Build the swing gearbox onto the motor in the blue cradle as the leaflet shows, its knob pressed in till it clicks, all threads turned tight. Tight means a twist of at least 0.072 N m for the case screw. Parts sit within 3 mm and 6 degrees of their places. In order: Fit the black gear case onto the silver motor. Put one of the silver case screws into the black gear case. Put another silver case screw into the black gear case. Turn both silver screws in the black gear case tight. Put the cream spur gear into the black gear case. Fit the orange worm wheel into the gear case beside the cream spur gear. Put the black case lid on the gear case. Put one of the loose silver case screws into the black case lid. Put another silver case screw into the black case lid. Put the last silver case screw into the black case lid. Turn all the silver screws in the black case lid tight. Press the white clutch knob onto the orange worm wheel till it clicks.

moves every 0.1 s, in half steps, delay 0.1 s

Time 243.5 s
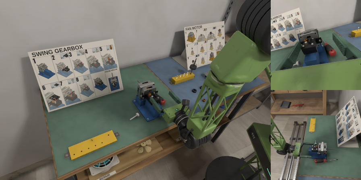C542 R543640398455500589589500545104e579525342

hold
hold
R502500511500496500500
R502500520500492500500
R505500527500490500500
R505500532502492499500
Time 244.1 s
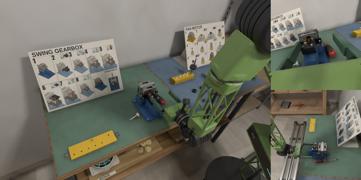C542 R543640399451500587587501549104e579524344

R503500533502492499500
R502500534501496497500
R506500529501502497500
hold
hold
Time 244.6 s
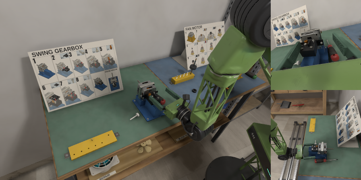C542 R540640402440500580580501560104e579524352

hold
hold
R508500516
R503498512
R497498507
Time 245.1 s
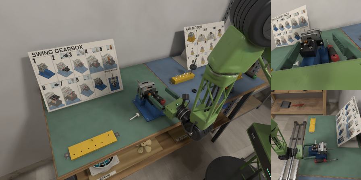C542 R540640403441500580580501559104e579524352

R495498499502510499500
R507500480502518499500
R521500464500522500500
R524500474500516500500
R519500500
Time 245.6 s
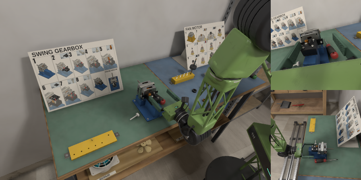C542 R541640399450500587587500550104e579524345

R503502521
R492500530
R488500538
R486500539
R485500525
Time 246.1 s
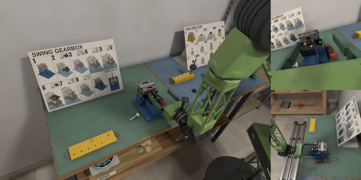C542 R541640402450500587587500550104e579524347

R487500505
R503500475
R522500452
R522498463500506500500
R510500489500508500500
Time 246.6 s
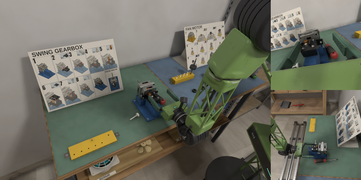C542 R541640399452500588588500548104e579525344

R505500504
R506500506
R505500513500498500500
R502502520500494500500
R505502527500490500500
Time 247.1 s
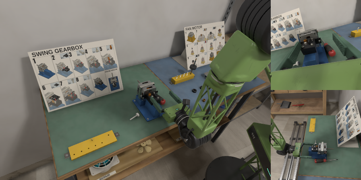C542 R543640398454500589589500546104e579524343

R505502532502490499500
R502502534501492497500
R500502535501496497500
R503502533
hold
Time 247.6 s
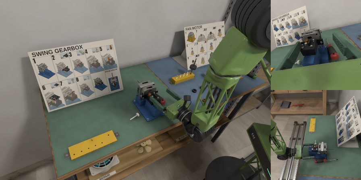C542 R541640401440500580580501560104e579524351

hold
R506500517
R500500512
R495500508
R489500502
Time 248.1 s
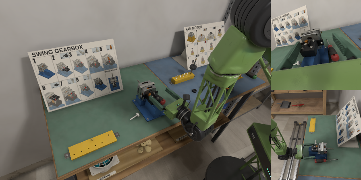C542 R540640402441500581581501559104e579524351

R467500496
R445500493500506500500
R435500492500506500500
R437500491500506500500
R455500492
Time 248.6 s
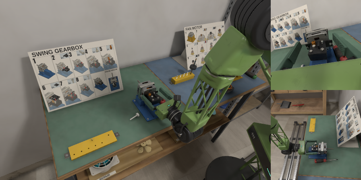C542 R529640401445500584584500555104e578525348

R477502488
R498500480
R510500473
R515500479500498500500
R514500496
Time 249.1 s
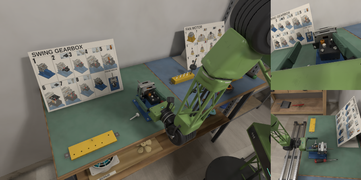C542 R525640398447500585585500553104e578526345

R502500515
R488500526
R480502514
R485500495
R498500480
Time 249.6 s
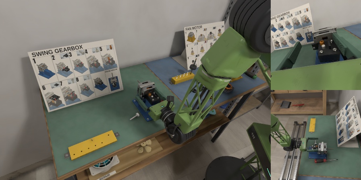C542 R524640400447500585585500553104e578526347

R510500473
R515500479
R512500497
R500500516
R488500523
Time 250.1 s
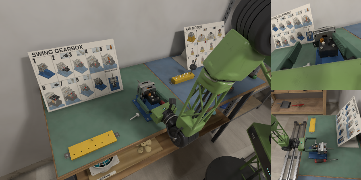C542 R526640397447500585585500553104e578526344

R482500513
R485500495
R498500480
R508500474
R515500479
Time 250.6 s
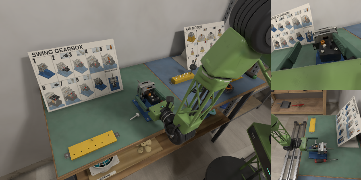C542 R524640399447500585585500553104e578526346

R513500495
R500500516
R488500526
R482500513
R485500495
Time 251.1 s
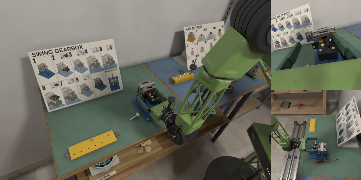C542 R525640400447500585585500553104e578526347

R498500480
R509502472
R514500480
R512500497
R500500516
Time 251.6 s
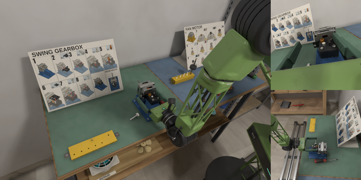C542 R526640397447500585585500553104e578526344

R488500523
R482500513
R485500495
R498500480
R510500473
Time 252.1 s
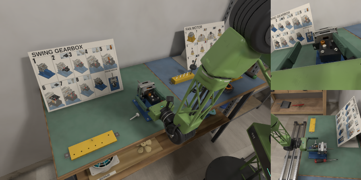C542 R524640400447500585585500553104e578526347

R515500479
R512500497
R500500516
R488500523
R481500511
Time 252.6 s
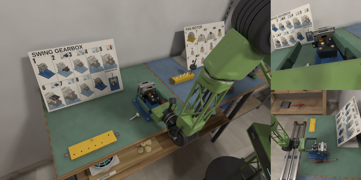C542 R526640398447500585585500553104e578526345

R485500495
R500500481
R510500473
R514500480
R512500497
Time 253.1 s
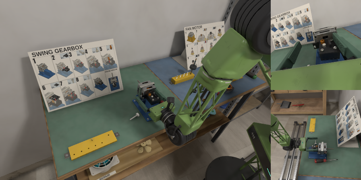C542 R525640398447500585585500553104e578526345

R502500515
R488500523
R481500511
R485500495
R499500482
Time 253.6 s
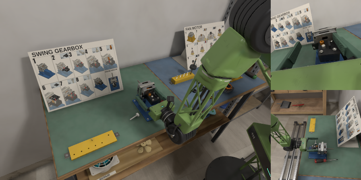C542 R524640400447500585585500553104e578526347

R507500473
R508500474
hold
hold
hold
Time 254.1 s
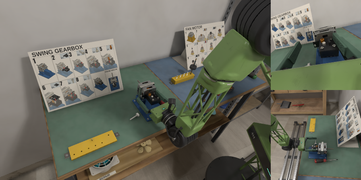C542 R525640397447500585585500553104e578526344

hold
R504500502
R508500509
R501500521
R488500523
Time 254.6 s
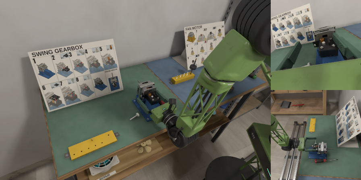C542 R526640397447500585585500553104e578526344

R481500511
R485500495
R498500480
R510500473
R515500479
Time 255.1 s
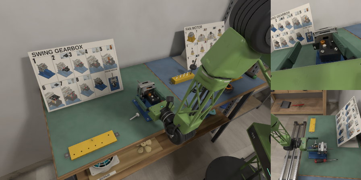C542 R524640399447500585585500553104e578526346

R512500497
R500500516
R488500523
R481500511
R485500495
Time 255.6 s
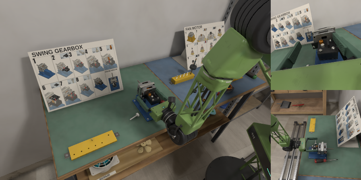C542 R525640400447500585585500553104e578526347

R500500481
R510500473
R514500480
R512500497
R502500515
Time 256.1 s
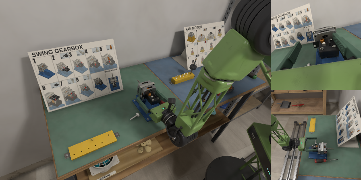C542 R526640397447500585585500553104e578526344

R488500523
R481500511
R484500496
R499500482
R510500473
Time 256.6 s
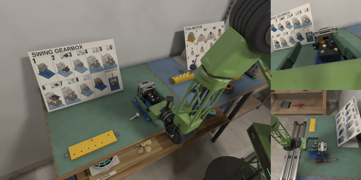C542 R524640400447500585585500553104e578526347

R515500479
R513500495500498500500
R502500511500492500500
R491500517500486500500
R489500509500490500500
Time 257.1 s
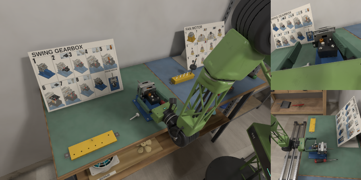C542 R526640397445500583583500555104e578526346

R491500496500494500500
R493500485500490500500
R498502478500484500500
R500502469498478501500
R499502463498474501500
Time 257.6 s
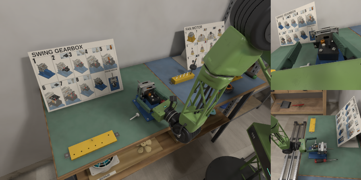C542 R525640398436500577577499564104e578525349

R502502464498468501500
R503502466500466500500
R506500466498464501500
R508500467497466502500
R505500469497478502500
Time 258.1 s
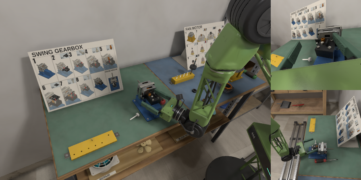C542 R527640394419499558558499581104e579525357

hold
R497500472497494499500
hold
hold
R487500478496512498500
